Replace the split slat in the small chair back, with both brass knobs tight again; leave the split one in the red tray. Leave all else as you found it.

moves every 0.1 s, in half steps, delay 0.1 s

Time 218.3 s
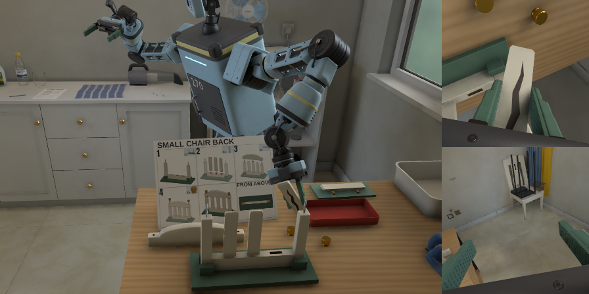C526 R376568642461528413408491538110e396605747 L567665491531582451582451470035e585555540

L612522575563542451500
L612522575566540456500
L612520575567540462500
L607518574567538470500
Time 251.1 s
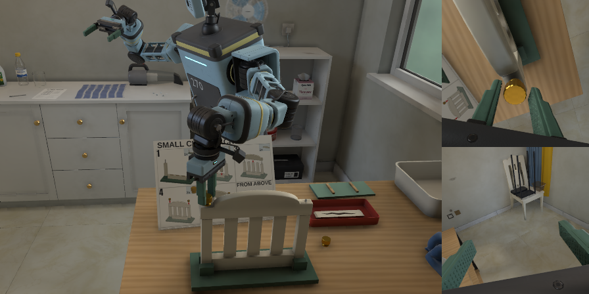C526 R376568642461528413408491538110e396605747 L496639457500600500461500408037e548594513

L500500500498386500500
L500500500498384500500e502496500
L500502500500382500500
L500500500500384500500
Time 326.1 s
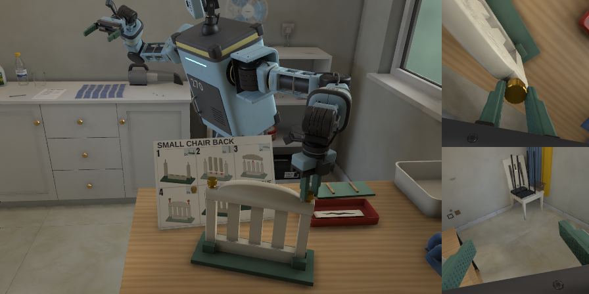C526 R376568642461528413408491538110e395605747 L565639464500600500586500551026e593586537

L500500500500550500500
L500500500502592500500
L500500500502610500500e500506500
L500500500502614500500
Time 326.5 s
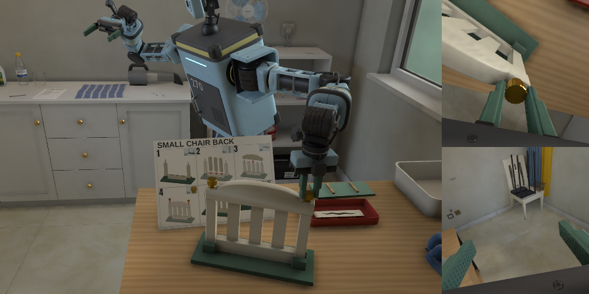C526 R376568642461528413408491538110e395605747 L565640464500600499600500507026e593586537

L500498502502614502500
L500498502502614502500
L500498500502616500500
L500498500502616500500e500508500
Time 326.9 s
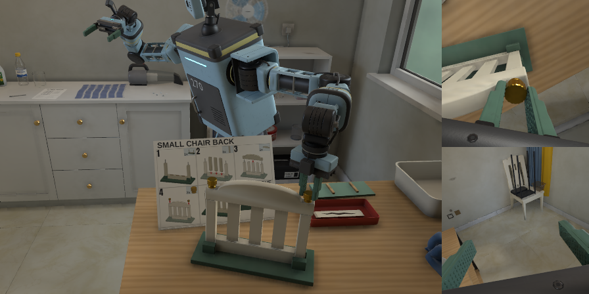C526 R376568642461528413408491538110e395605747 L565640464500600499570500429026e593586537

L502498500502616502500
L502498500502616502500
L502498500502616500500
L500498500500608500500
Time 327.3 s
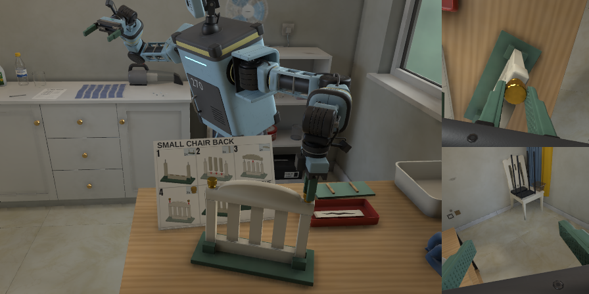C526 R376568642461528413408491538110e396605747 L565639465500600500491500400026e593587537

L500500500500570500500
hold
hold
hold
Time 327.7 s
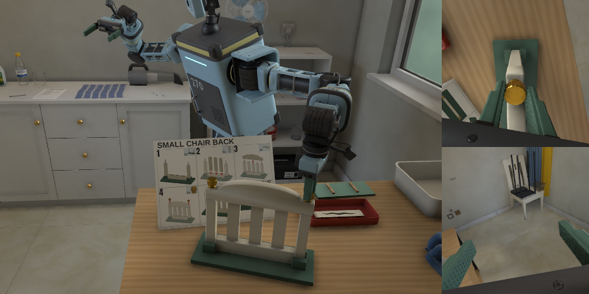C526 R376568642461528413408491538110e396605747 L565639464500600500453500412027e593586537

L498500500502532502500
L498500500502554502500
L500500500500540500500e500506500
hold
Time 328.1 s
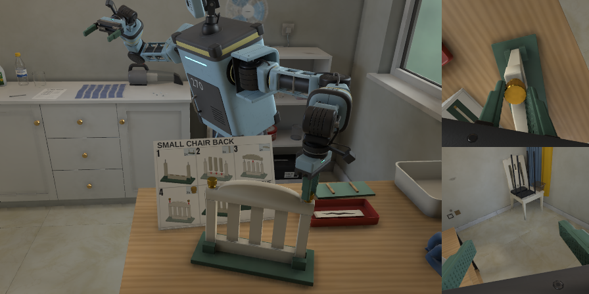C526 R376568642461528413408491538110e396605747 L565639465500600500434500425027e593586537

L500500500500504500500
hold
L500500500500500500513
hold
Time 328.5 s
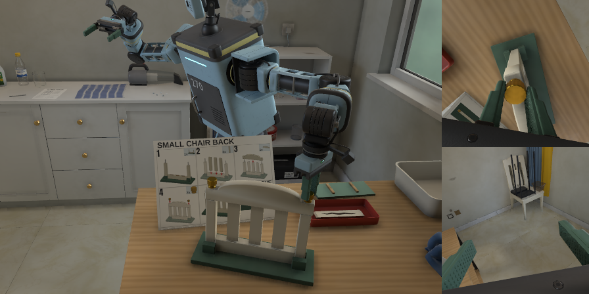C526 R376568642461528413408491538110e396605747 L565639464500600500432500427026e593587537

hold
hold
L500496500
L500474500
L499452504
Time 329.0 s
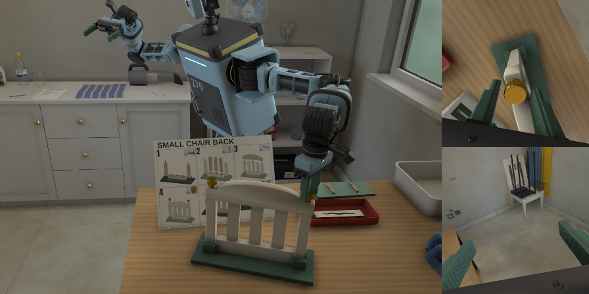C526 R376568642461528413408491538110e396605747 L565639464500600500432500427039e593587537

L496454528
L494470553500500500461
L486486563498502502500
L474502564497504505500e534504541
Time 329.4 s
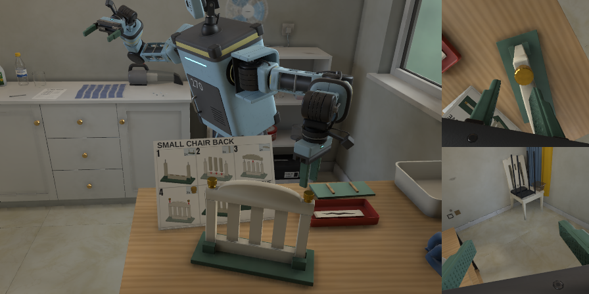C526 R376568642461528413408491538110e396605747 L564631470500600500432500427035e596586540

L447530555490510509500e529512536
L420554545483518514500
L405568540479522517500
L402572537476524520500
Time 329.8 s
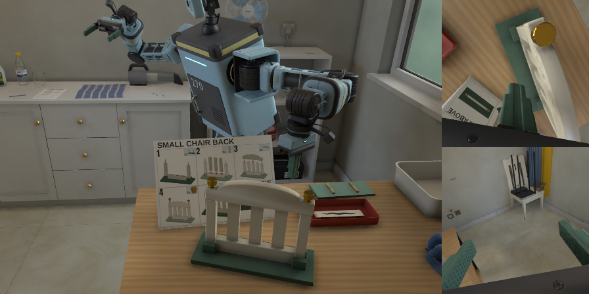C526 R376568642461528413408491538110e396605747 L553636482493599492427490433000e603587549

L401574535470526521500e510518516
L400572531468526522500e506520509
L401572527466526520500e497516495
L401574525465524518500e487512478
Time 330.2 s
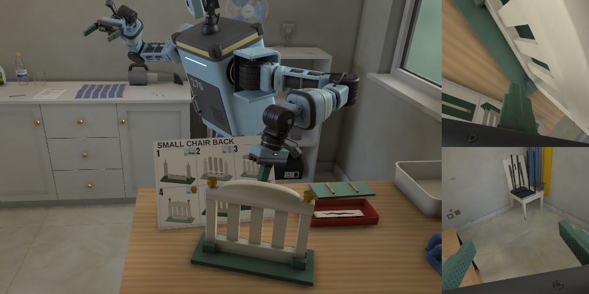C526 R376568642461528413408491538110e396605747 L532652490477594474419467451000e605590552

L407572523469522515500e478516466
L413572522472520513500e470528458
L424570517476516510500
L439570510479512507500e450516442
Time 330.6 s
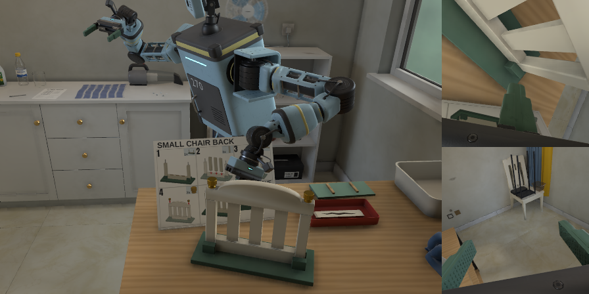C526 R376568642461528413408491538110e396605747 L512667495462583459418449475000e600595545

L461568499487506505500e448500442
L484562491e452494452
L498542490e469494472
hold
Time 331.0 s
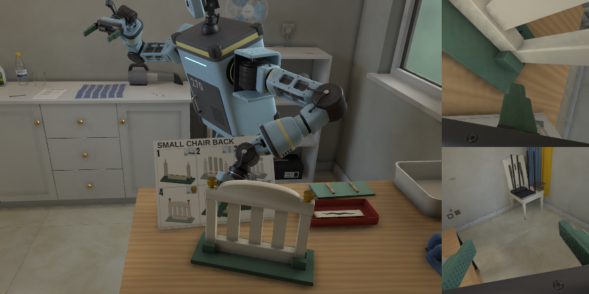C526 R376568642461528413408491538110e396605747 L503682496456577453419444484000e590596533

L500504500
hold
hold
L499512496500502500500
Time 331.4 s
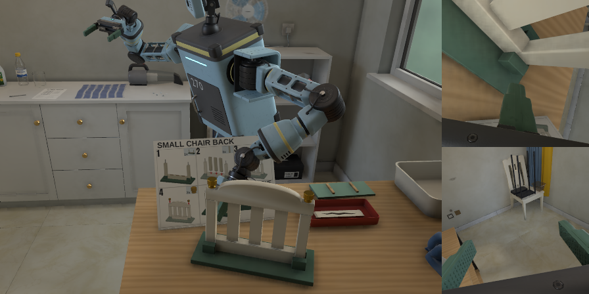C526 R376568642461528413408491538110e396605747 L503684495456577453419444484000e588596532

L498530492
L498540490
L495540489498502498500
L495530489
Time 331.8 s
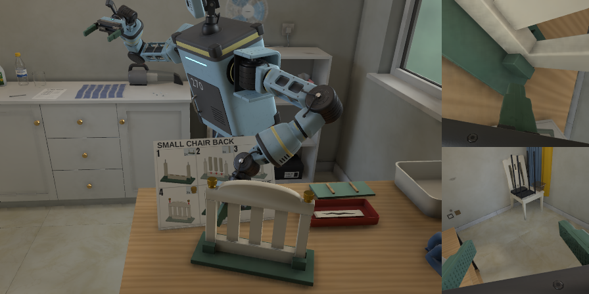C526 R376568642461528413408491538110e396605747 L502689494456577453418444485000e584596529

L497518488500500500500
L497510488
L497506486500498500500
L497502486
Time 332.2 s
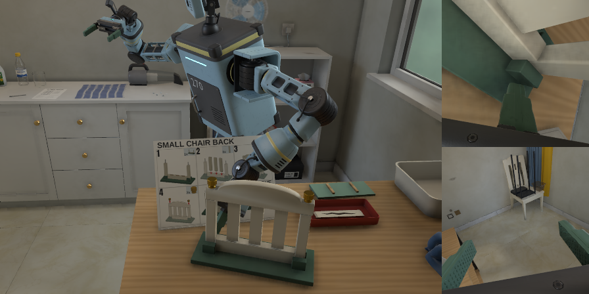C526 R376568642461528413408491538110e396605747 L501694491456577453418444486000e579597525

L495500487500496500500
L493500485500494500500
L491500479
L490500476498494500500
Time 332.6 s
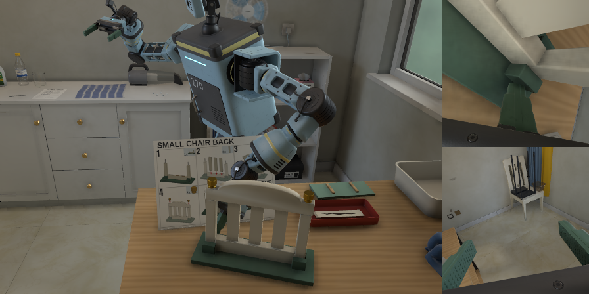C526 R376568643461528412408491538110e396605747 L501694490457577453418445483000e578597524

L489500470
L487502468498494500500
L486502466496492501500
L490502476
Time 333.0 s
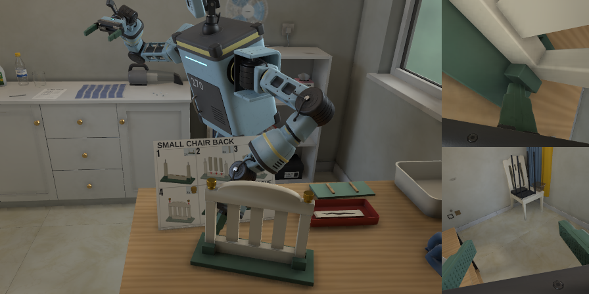C526 R376568643461528412408491538110e396605747 L500694488459577451419445481000e576597523

hold
hold
hold
L494500481500496500500
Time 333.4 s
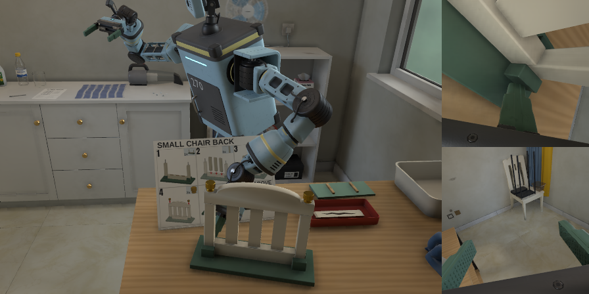C526 R376568642461528413408491538110e396605747 L499694486460577450420444479000e575597523

L489500472500492500500
L487500462498488500500
L486502456496488501500
L499504496500500500510
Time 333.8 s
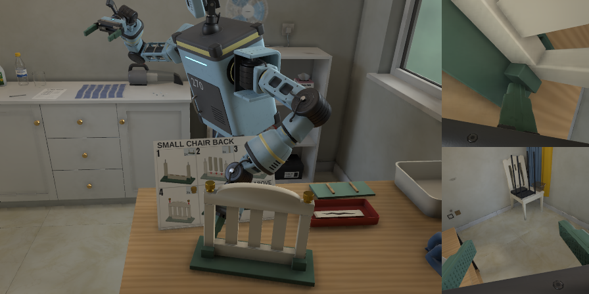C526 R376568643461528412408491538110e396605747 L499694485462577449420445476000e574597522

L500504498500500500505
hold
hold
hold
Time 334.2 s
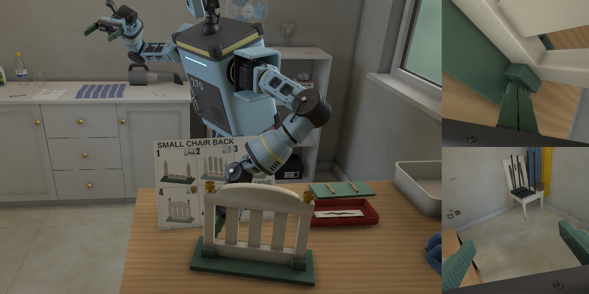C526 R376568642461528413408491538110e396605747 L499694485462577449420445476000e574597522

L496504491500498500500
L495502487500496500500
L494502483500496500500
L493502477500494500500
